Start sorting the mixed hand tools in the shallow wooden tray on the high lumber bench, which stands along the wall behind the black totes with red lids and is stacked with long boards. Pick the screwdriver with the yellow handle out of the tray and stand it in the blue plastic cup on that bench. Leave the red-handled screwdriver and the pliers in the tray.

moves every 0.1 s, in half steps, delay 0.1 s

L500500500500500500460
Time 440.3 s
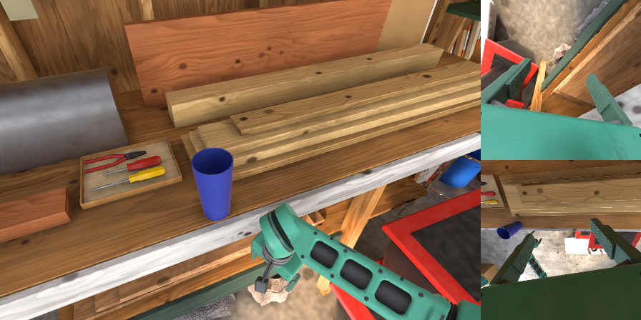C542 R567528432485599503581511558104e636506370 L521673334500599515428489568104e590591261

L498486501503500503460
L497464503506498509460
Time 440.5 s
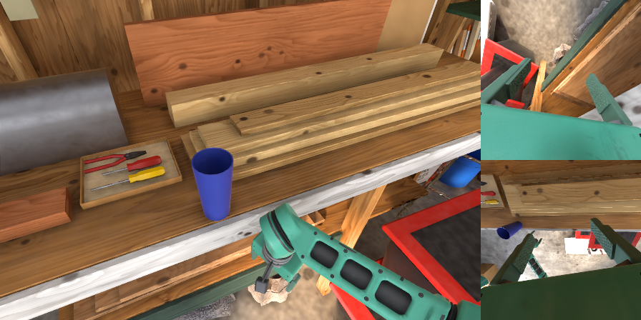C542 R567528432485599503581511558104e636506370 L521671334498599517428487568104e590591261

L497440503508498514500
L495422504511498518500
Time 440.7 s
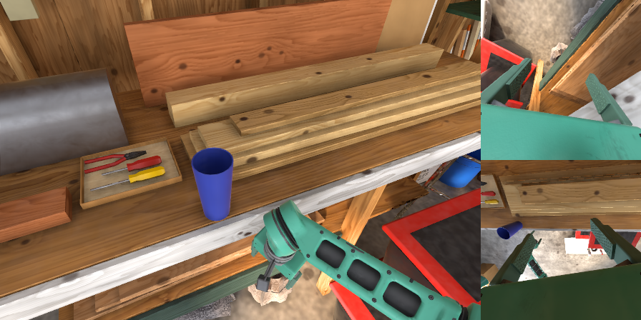C542 R567528432485599503581511558104e636506370 L521664334492598520428480567092e593589258

L493408504514496521460
L491400505517496522460
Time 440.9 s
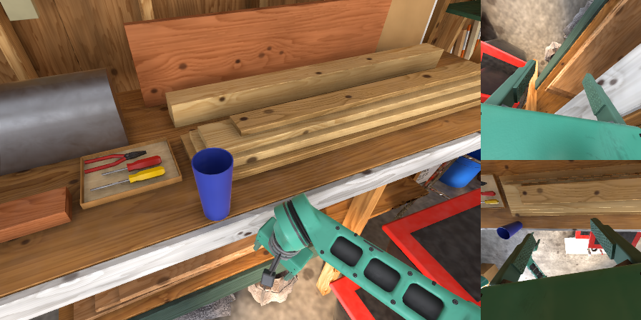C542 R567528432485599503581511558104e636506370 L520656334486596524429473565079e597587254

L493402506516498521463
L493408506514498521500
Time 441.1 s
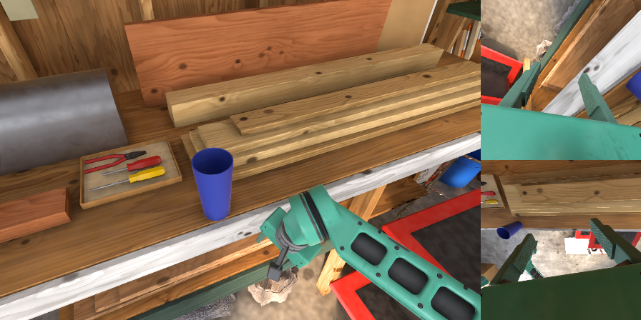C542 R567528432485599503581511558104e636506370 L519646335478593530431464562061e601585250

L493420504512496520500
L495432504511496516500
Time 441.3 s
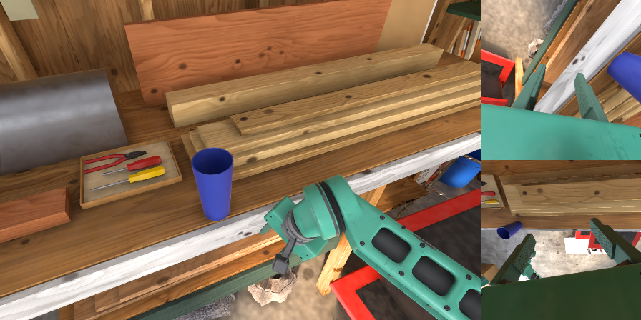C542 R567528432485599503581511558104e636506370 L519637335471590533433456560043e603582246

L495444504509498512500
L497458503507500511500
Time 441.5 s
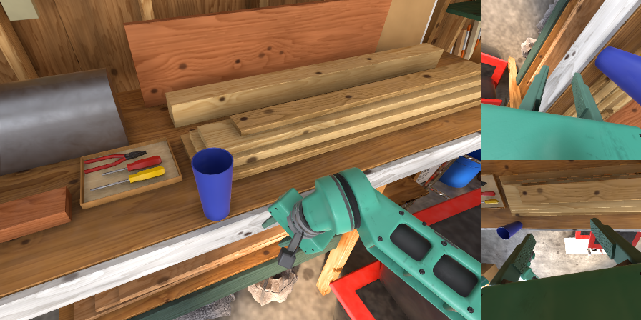C542 R567528432485599503581511558104e636506370 L518631336467587536434451557042e604581244

L498472501504500507500
hold
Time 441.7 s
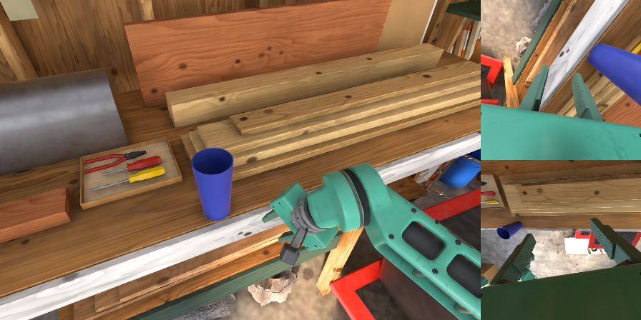C542 R567528432485599503581511558104e636506370 L518627336464585538436448556042e605580243

hold
hold
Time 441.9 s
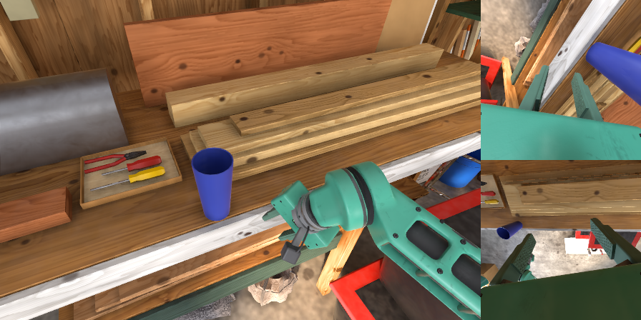C542 R567528432485599503581511558104e636506370 L518627336464585538436448556042e605580243

hold
B500500498
B500499488
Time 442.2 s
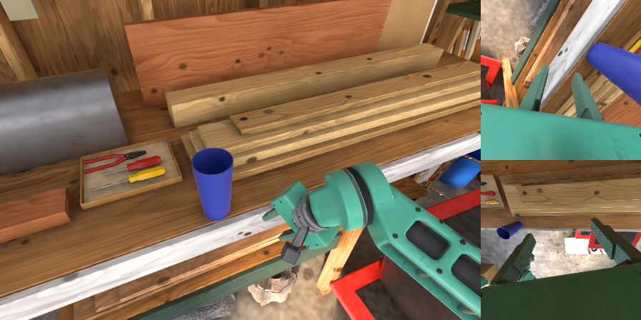C542 R567528433485599503581511558104e636506370 L518627336464585538436448557042e605580243

B500498472
B500498455
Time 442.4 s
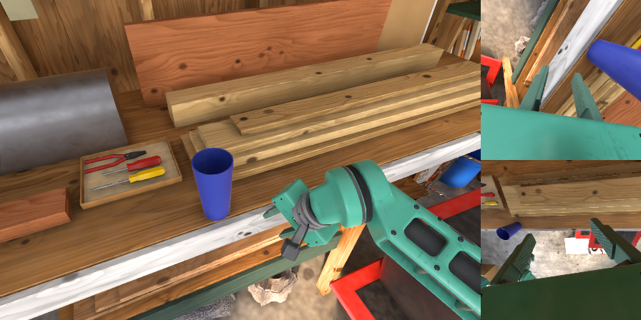C542 R575528436485599504584511553104e639506370 L521627342466585540439448560042e604580244

B500497443
B501497440
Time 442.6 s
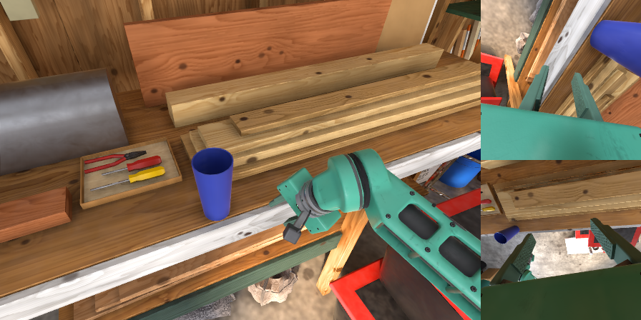C542 R589528441485599505588511546104e646506369 L526627353470585543445448565042e600580247

B501497442
B500498452
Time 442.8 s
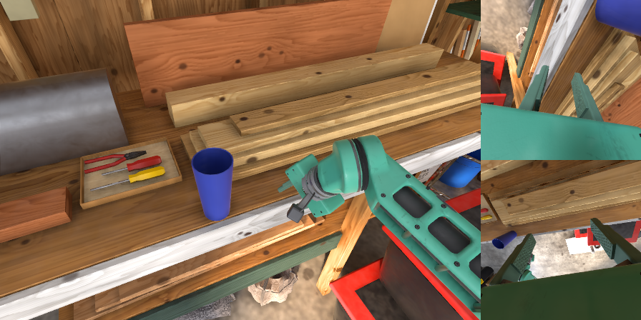C542 R602528445486599506592511538104e653506368 L532627362474585545451448570042e596580251

B500498467
B500499485
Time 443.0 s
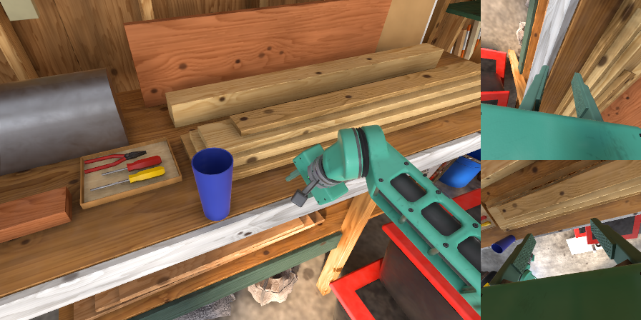C542 R608528446486599507593511534104e658506367 L535627366475585546453448572042e594580253

hold
hold
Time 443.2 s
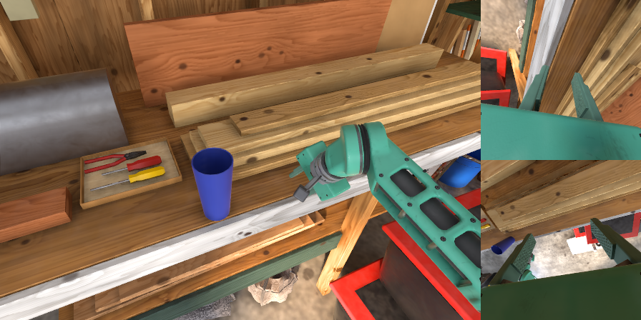C542 R609528446486599507593511534104e658506367 L535627366476585546454448572042e594580253

hold
hold
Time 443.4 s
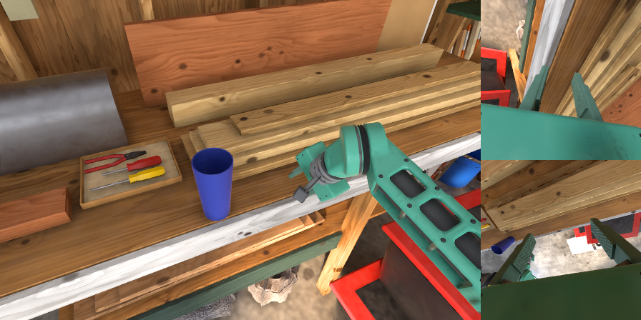C542 R608528446486599507593511534104e658506367 L535627366476585546454448572042e594580253

hold
L488496509494512508500
L474490519486526516500
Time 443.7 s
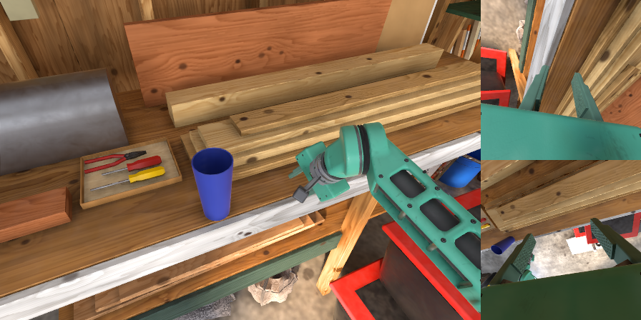C542 R608528446486599507593511534104e658506367 L534627367475586546457448574042e594581254

L461482531480540524500
L452480536475548530500
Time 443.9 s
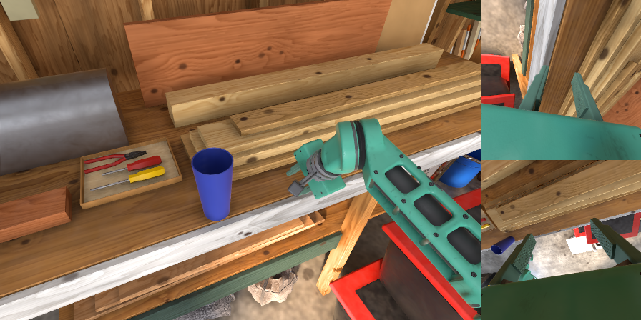C542 R608528446486599507593511534104e658506367 L530625370474587543473451583042e591583260

L445476540472554533500
L439474544470556533500
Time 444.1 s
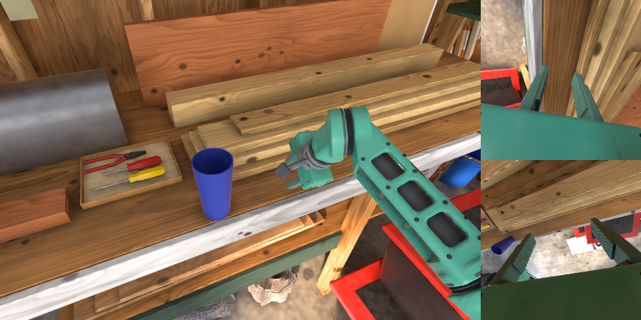C542 R608528446486599507593511534104e658506367 L526624373472587540489455589042e587586268

L439472542467558532500
L439472542467558532500
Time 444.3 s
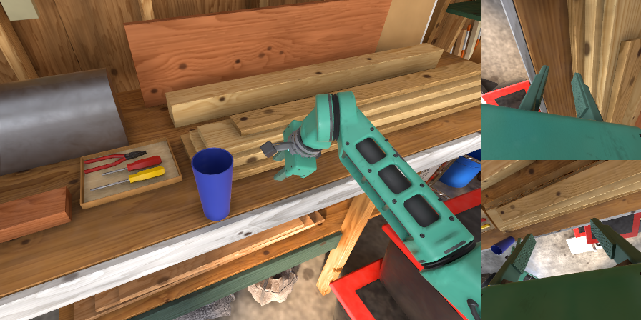C542 R608528446486599507593511534104e658506367 L518620379469588535520470593042e582588277

L438472540467558530500
L436472538465556530500
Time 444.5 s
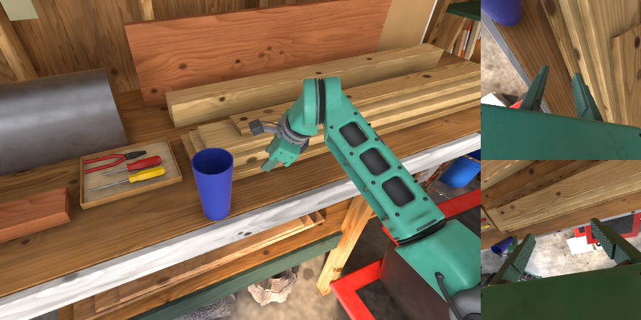C542 R608528446486599507593511534104e658506367 L511617383467589531542484589042e578589285

L435472536464556528500
L434474532464558527500
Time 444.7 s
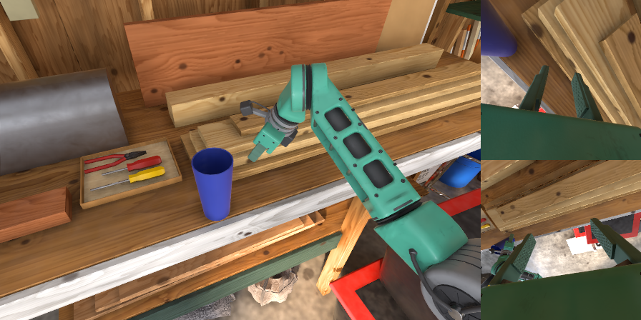C542 R608528446486599507593511534104e658506367 L505614387463589527561501579042e573589293

L431474527463558525500
L427478520461556523500
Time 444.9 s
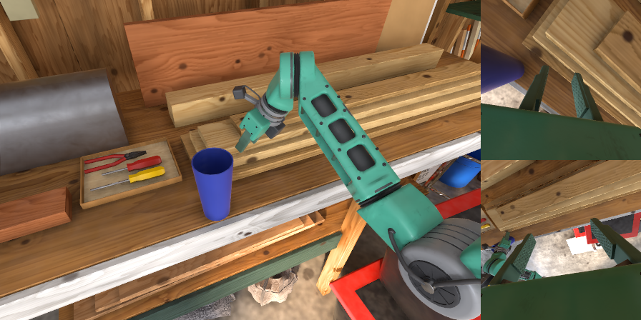C542 R608528446486599507593511534104e658506367 L497612390461589523575517563042e569588300

L423480515460556521500
L422484509460556519500
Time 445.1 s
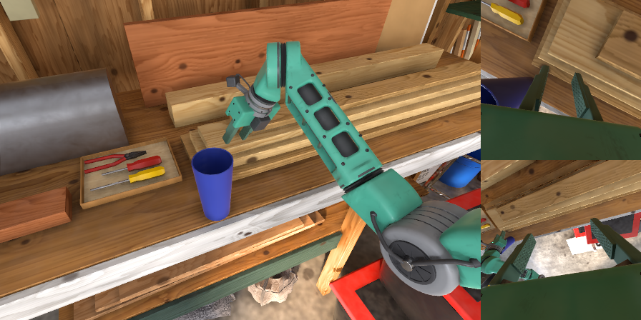C542 R608528446486599507593511534104e658506367 L489609392458589518585531543042e564586306

L422492503457556518500
L421498501457556516500
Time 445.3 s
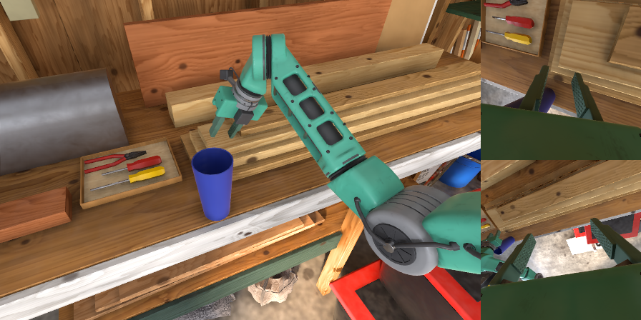C542 R608528446486599507593511534104e658506367 L480608392455589513589542519042e560584311

L421508501456556514500
L421518499455556510500
